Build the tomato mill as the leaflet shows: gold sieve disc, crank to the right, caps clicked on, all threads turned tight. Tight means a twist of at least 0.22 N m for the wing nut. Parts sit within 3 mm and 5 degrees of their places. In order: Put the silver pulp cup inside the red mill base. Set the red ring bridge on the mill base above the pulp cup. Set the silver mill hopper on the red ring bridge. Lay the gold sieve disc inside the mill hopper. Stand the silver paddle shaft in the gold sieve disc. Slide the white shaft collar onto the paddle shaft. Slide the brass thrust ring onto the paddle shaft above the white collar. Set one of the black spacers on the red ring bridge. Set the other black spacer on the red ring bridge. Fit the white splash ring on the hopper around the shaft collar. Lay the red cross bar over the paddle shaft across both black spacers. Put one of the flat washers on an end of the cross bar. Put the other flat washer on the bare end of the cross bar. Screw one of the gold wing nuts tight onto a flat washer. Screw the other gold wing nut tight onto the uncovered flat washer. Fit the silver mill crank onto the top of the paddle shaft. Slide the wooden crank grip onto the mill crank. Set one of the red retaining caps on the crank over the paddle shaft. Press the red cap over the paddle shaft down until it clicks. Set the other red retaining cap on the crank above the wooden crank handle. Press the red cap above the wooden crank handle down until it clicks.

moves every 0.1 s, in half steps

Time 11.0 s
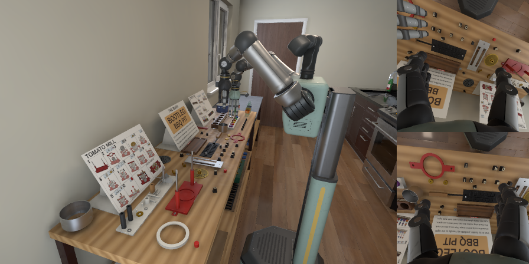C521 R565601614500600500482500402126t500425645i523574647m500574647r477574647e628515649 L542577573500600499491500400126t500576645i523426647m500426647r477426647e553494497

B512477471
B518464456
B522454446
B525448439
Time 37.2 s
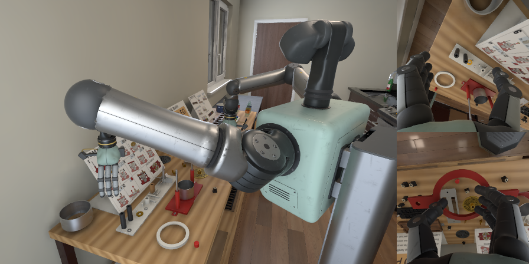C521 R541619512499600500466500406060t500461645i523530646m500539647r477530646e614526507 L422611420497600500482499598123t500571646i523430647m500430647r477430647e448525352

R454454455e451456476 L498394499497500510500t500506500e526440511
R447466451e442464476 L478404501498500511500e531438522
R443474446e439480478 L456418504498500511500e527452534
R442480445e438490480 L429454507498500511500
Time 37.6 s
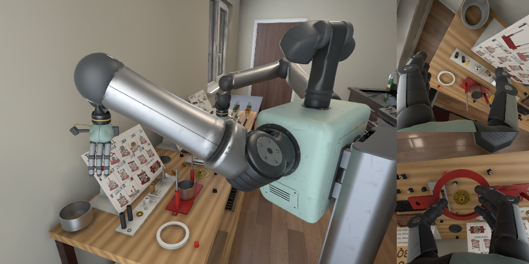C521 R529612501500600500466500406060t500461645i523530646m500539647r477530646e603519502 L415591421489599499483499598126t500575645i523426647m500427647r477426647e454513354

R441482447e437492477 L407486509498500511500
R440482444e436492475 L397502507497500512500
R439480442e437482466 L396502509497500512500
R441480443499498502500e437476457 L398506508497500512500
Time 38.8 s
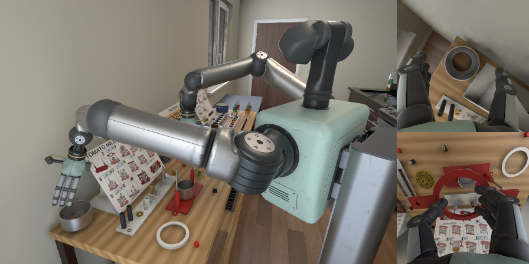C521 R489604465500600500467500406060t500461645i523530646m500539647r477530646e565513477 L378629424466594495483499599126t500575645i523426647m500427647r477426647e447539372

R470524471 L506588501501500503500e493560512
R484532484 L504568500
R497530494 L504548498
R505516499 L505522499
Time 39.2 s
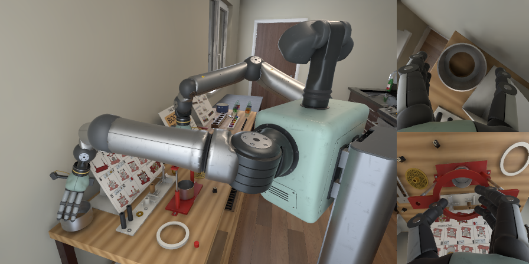C521 R486611462500600500466500406060t500461645i523530646m500539647r477530646e559518475 L378643424466594495483499599126t500575645i523426647m500427647r477426647e446548373

hold
hold
hold
hold
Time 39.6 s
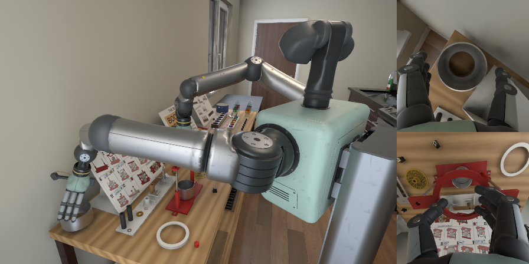C521 R486611462499600500467499406060t500461645i523530646m500539647r477530646e559518475 L378643425466594495483499599126t500575645i523426647m500427647r477426647e446549373

hold
R503498502 L504498500
R506498501 L506496501
R506498501
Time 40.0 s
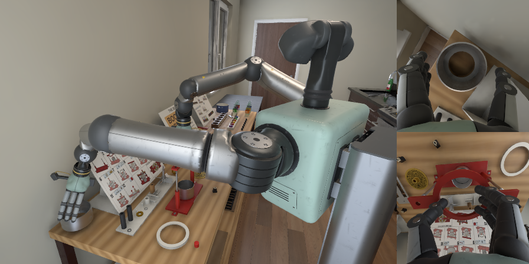C521 R486611463499600500467499406060t500461645i523530646m500539647r477530646e559518475 L378643425466594495483499599126t500575645i523426647m500427647r477426647e446549373

L505496499
hold
hold
R507498500498500499500
R510500499
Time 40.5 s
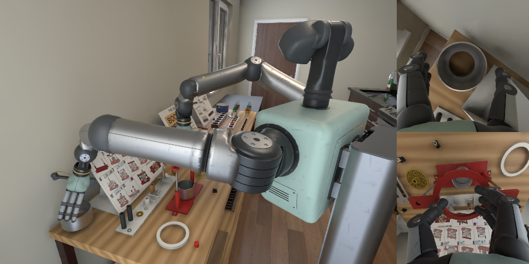C521 R486611463500600499467499406060t500461645i523530646m500539647r477530646e559518475 L378643425466594495483499599126t500575645i523426647m500427647r477426647e446549373

R507504500
R505506499
R504506500
R503506499
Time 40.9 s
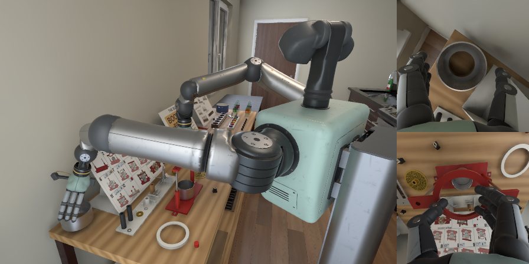C521 R487613463500600499467499406060t500461645i523530646m500539647r477530646e559519476 L378643425466594495483499599126t500575645i523426647m500427647r477426647e446549373

R503504499
hold
hold
R504498500
R504500500
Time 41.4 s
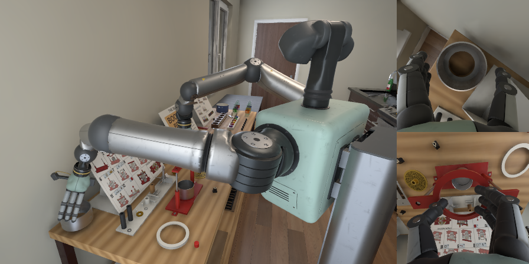C521 R487614463500600499467499406060t500461645i523530646m500539647r477530646e559519476 L378643425466594495483499599126t500575645i523426647m500427647r477426647e446549373

R504508500
R505514499
R505512499
R504508500
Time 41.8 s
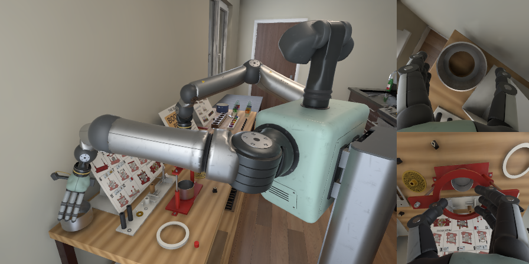C521 R487617463500600499467499406060t500461645i523530646m500539647r477530646e559521477 L378643425466594495483499599126t500575645i523426647m500427647r477426647e446549373

R504508500
R503506499
R503506499
Rt500478499i500514501m500505500r500514501
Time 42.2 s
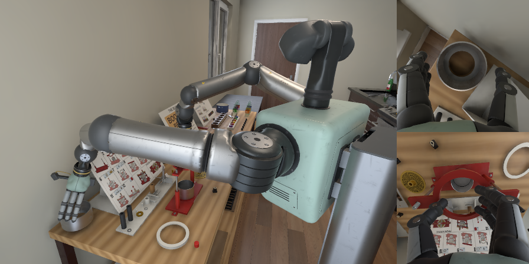C521 R487618463500600498466498406060t500461645i523530646m500539647r477530646e559522477 L379643425466594495483499599126t500575645i523426647m500427647r477426647e446549373

Rt500470497i500519501m500507500r500519501
Rt500465495m500509499
Rt500464495m500512499
Rm500514499
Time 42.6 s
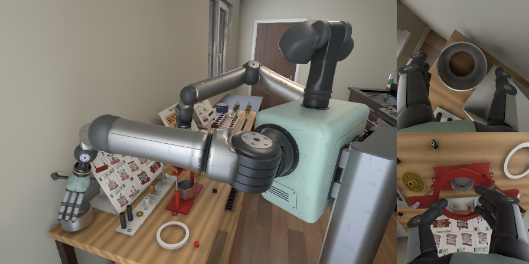C521 R487618463500600499467499406060t500461645i523530646m500538646r477530646e558522477 L378643425466594495483499599126t500575645i523426647m500427647r477426647e446549373

R505496499m500516499
R505496499
hold
hold
R505514499 L506514497
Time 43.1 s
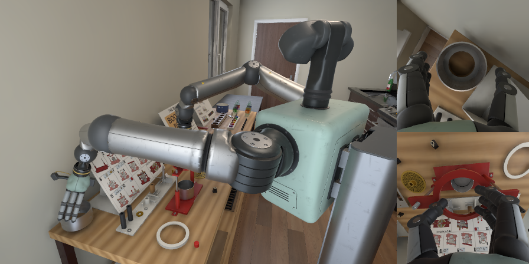C521 R487618462500600499466499406060t500461645i523530646m500539646r477530646e559522477 L378643425466594495483499599126t500575645i523426647m500427647r477426647e446549373

R504534500 L506532497
R504550500 L505536499497498501500
R505556499 L504530500
R504556500500498500500 L504516500500500500500
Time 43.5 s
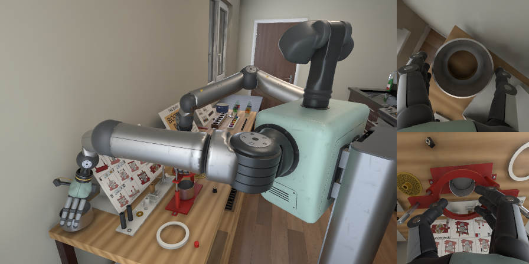C521 R487628462500600499466499406060t500461645i523530646m500539646r477530646e557528479 L379651425466594494482500598126t500575645i523426647m500427647r477426647e447553375

R504554500
R505544499
R505532499t500478499i500514501m500504502r500514501
R505518499t500470497i500519501m500506502r500519501
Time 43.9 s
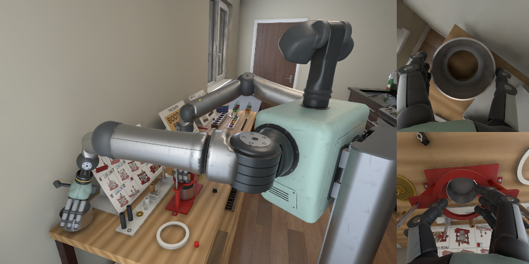C521 R487638462500600499467499406060t500461645i523530646m500539646r477530646e555535479 L379652424466594494482500598126t500575645i523426647m500427647r477426647e447554375

Rt500465495m500507502
Rt500464495m500510501
Rm500513500
Rt500490500i500500501m500498499r500499500 Lt500499500i500501500m500501500r500502500
Rt500493500i500499500m500495499 Lt500495500i500505500m500505500r500505500
Rt500497500i500499501m500495500r500499501 Lt500492500i500508500m500508500r500508500
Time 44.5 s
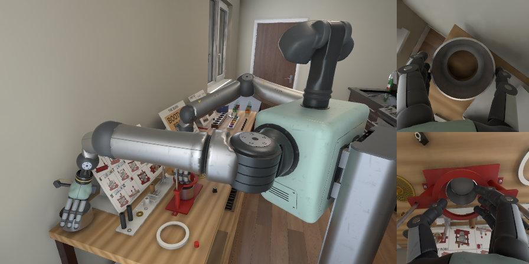C521 R487639462500600499467499406059t500459645i523528646m500536647r477528646e555535479 L379652424466594494482500598126t500573646i523429647m500429647r477429647e447554375

Rt500502500m500495500 Lt500490499i500510499m500510499r500509499
Rt500505500m500495500 Lt500490499i500509499m500509499r500509499
Rm500496500 Lt500495502i500502501m500502501r500502501
Rt500505500 Lt500483504i500506502m500509503r500506502
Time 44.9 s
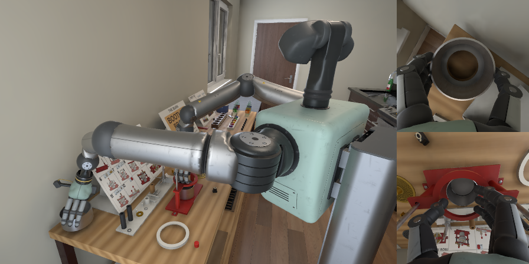C521 R487639462500600499467499406051t500462645i523528647m500531647r477529647e555535479 L379652425466594494482500598112t500565645i523439647m500436646r477438647e447554375

Rt500505500 Lt500468503i500513503m500517504r500514503
Rt500505500m500499500 Lt500466501i500515502m500520503r500516502
Rt500505499i500498499m500497499r500498499 Lt500465499i500517501m500524502r500519501
Rt500515496i500493498m500491498r500492498 Li500518501m500525502r500520501
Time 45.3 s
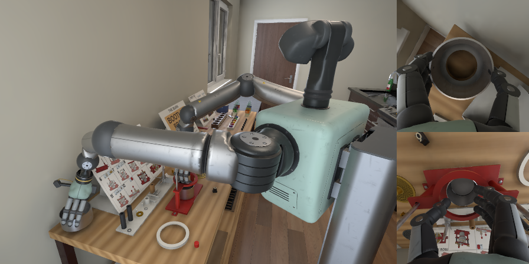C521 R487639462500600499467499406044t500467645i523528647m500529646r477529647e555535479 L379652425466594494482499598108t500561647i523440648m500435647r477438648e447553375

Rt500502500i500501500m500501500r500501500 L504494498
R506494501m500503501 L505486499
R518484506500498500500r500504501e508484502 L504470500
R533476510500494500500 L504452500
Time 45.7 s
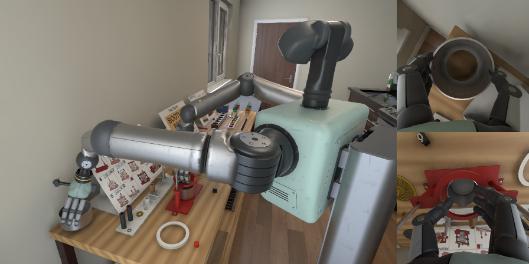C521 R488638463500600499468499405040t500471645i523528646m500529647r477529647e556533480 L379649424466594494482500598108t500562646i523441648m500436647r477439647e446552374

R561476519500484500500 L505428499
R588480528500478500500 L505408499
R600484535500474500500 L506398501t500467500i500515501m500523502r500518502
R602486539500472500500 L504396500
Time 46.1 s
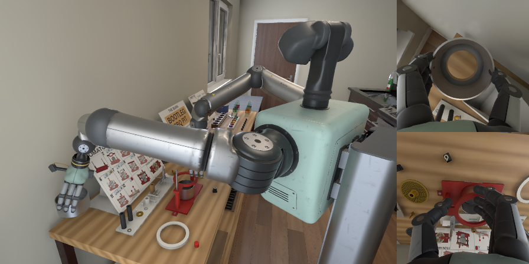C521 R505633469500600499483499402041t500470645i523528647m500529647r477529647e569527490 L379631424466594495482499598108t500562646i523441648m500436647r477439647e447543371

R598490538500474500500e575474541 L504398500
R596492542500474500500e577476535 L505398499
R595494548501472498500e580482533 L511398497t500468501m500522502r500517502
R595498551499472497500e581490531 L521402496
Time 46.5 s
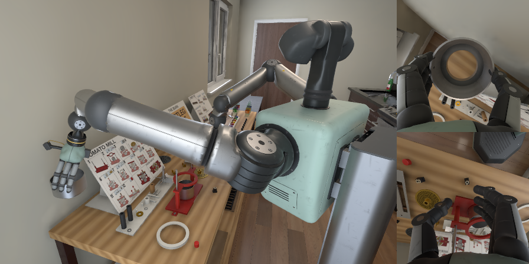C521 R526632478500600499503499400041t500470645i523528647m500529647r477529647e588521499 L380610424466594495483499598108t500562646i523441648m500436647r477439647e449532370

R594498552498474499500 L540408498e516446496
R593498554500474500500e592514533 L562422497e518440481
R593498554500474500500e596524530 L584448495e518444469
R592500553501474498500e596530526 L596474493t500469501e516452468
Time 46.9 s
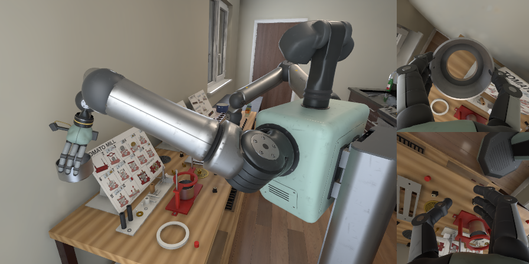C521 R543632489500600499521499402041t500470645i523528647m500529647r477529647e610523506 L389594424465594495483499599108t500562646i523441648m500436647r477439647e452519363

R587500550501474498500e590526515 L600494491e514464471
R580500546501476498500 L599510493e513472477
R561498535500482500500 L596522493e511478485
R542498524500488500500 L594532494e504490493
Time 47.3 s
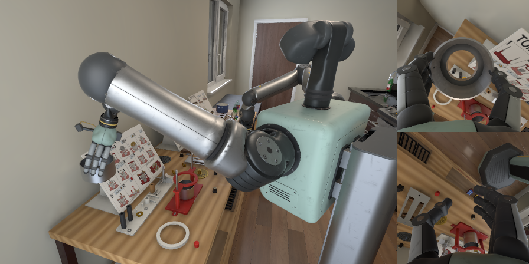C521 R562632500500600499540499408041t500470645i523528647m500529647r477529647e629527507 L413595422465594495483499599108t500562646i523441648m500436647r477439647e455512357

R524500511 L585550494e496508500
R506500501501498498500 L569564493e490520510
L547576495e487528518
L530578496e485532522
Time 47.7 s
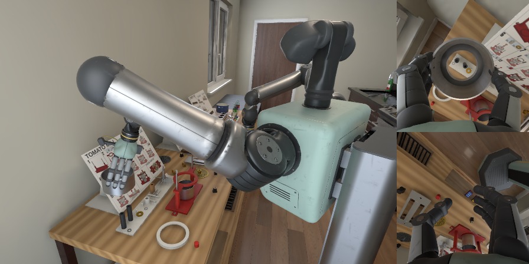C521 R565632502501600499543499410041t500470645i523528647m500529647r477529647e631527507 L428609421465594495483499598108t500562646i523441648m500436647r477439647e453516357

R501498498 L516566496e488530521
L509548496
L504524498
hold
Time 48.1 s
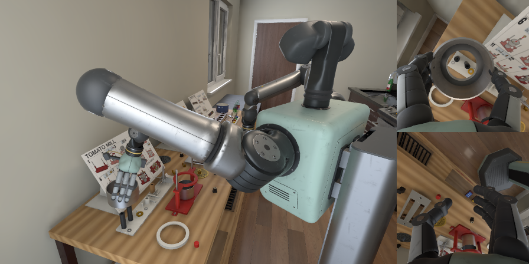C521 R565632502501600499543499410041t500470645i523528647m500529647r477529647e631527507 L430621421466594494483500598108t500562646i523441648m500436647r477439647e451521360

hold
hold
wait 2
R499500497 L501496498
hold
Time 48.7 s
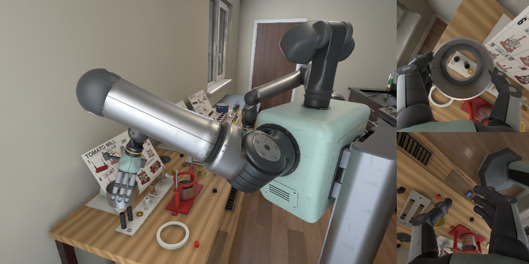C521 R565632502501600499543499410041t500470645i523528647m500529647r477529647e631527507 L430621421466594495483499599108t500562646i523441648m500436647r477439647e451521360

hold
hold
B501498503
B501495513
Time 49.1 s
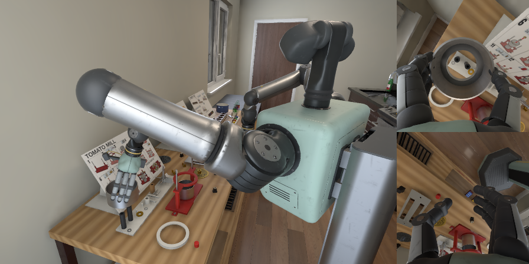C521 R564632502501600499543499410041t500470645i523528647m500529647r477529647e631527507 L430621420466594494482499598108t500562646i523441648m500436647r477439647e451521359

B503491528
B504486542
B506482553
B506480562
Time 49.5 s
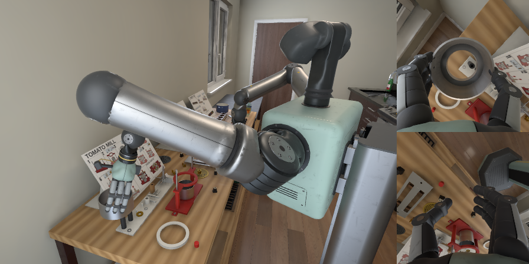C521 R550632503501600499555499417041t500470645i523528647m500529647r477529647e618527517 L429621404467594490469499595108t500562646i523441648m500436647r477439647e457521349

B507478569
R501498498 B508477572
B508477571
B507478568
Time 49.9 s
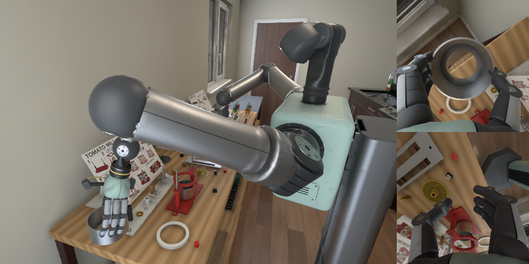C521 R528632502501600499572499431041t500470645i523528647m500529647r477529647e591527529 L431621379470594483449499586108t500562646i523441648m500436647r477439647e471521331

B507480561
B506483552
B504487540
B502491527
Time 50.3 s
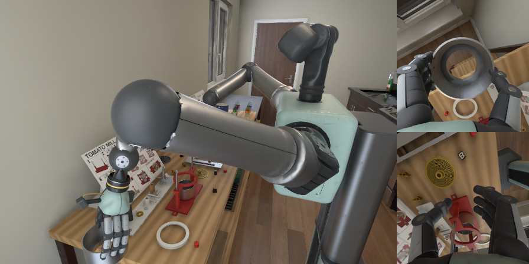C521 R514632499502600500581498442041t500470645i523528647m500529647r477529647e570527535 L436621363473594479437499578108t500562646i523441648m500436647r477439647e483521319

B501496512
hold
hold
hold
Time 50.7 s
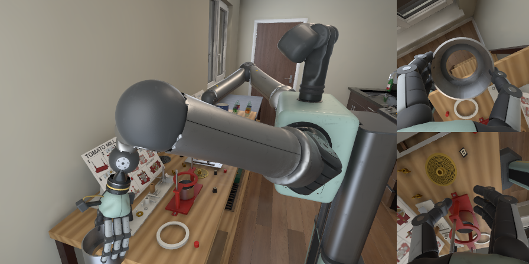C521 R513632498501600500582499443041t500470645i523528647m500529647r477529647e568527535 L436621361473594478436499577108t500562646i523441648m500436647r477439647e485520318

hold
hold
Rt500498500i500503501m500501500r500502501
Rt500489503i500516503m500510502r500516503
Rt500473504i500540501m500526503r500540501
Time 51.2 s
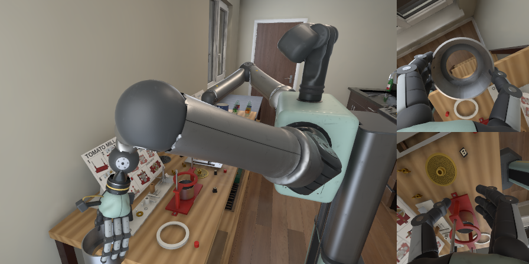C521 R513632498501600500582499443046t500467645i523533648m500531647r477533648e568527535 L436621361473594478436499577108t500562646i523441648m500436647r477439647e485521318

Rt500463502i500562487m500537501r500562487
Rt500466498i500555481m500534497r500555480
Ri500534482
Rt500487496i500515489r500515489
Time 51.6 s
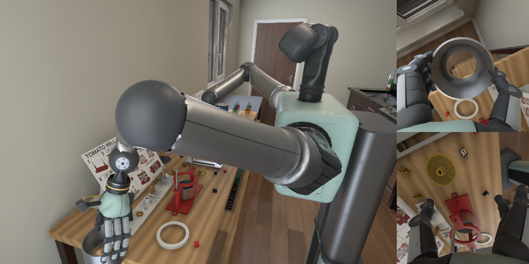C521 R513632498501600500582499443121t500431647i523596634m500570647r477596634e568527535 L436621361473594478436499577108t500562646i523441648m500436647r477439647e485521318

Rm500504499
Rr500503497
R506492506500498500500r500502499
R515476522500494500500i500501499
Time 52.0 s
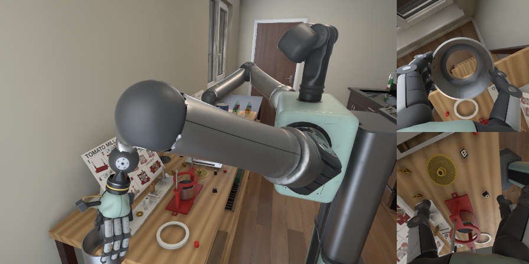C521 R513631499502600500583499444126t500425645i523602630m500574646r477603629e568527536 L436621361473594478436499577108t500562646i523441648m500436647r477439647e485521318

R526460543500490500500
R535446559499486502500
R541438570499484502500
R541436572502482501500e572494512
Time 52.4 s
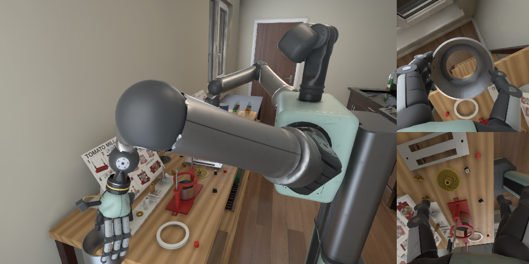C521 R521619513500600499588499453126t500424645i523603629m500574646r477603629e584526540 L436621361473594478436499577108t500562646i523441648m500436647r477439647e485521318

R539436569503482499500e563494507
R535440564500484500500e554498503
R530448556500486500500e543498502
R523460544501490498500e530484496
